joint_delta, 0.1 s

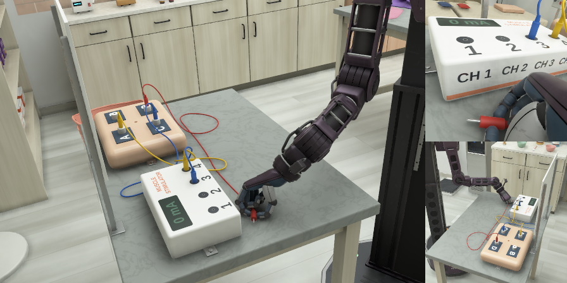R joints 1 2 -2 86 -36 -56 101, 484 -239 -2, 49 11 -86, 24 -97 2, 4, tips 15 27 90, 15 50 91, 5 37 56, -8 34 50, -18 33 45. Torso joints 786. Base. Camera 1048 155 582, -66 -57 -49, -61 79 -9

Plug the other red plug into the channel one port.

R485509476514497487523498t500501500i500499500m500500502r500500502l500501501 B500500500
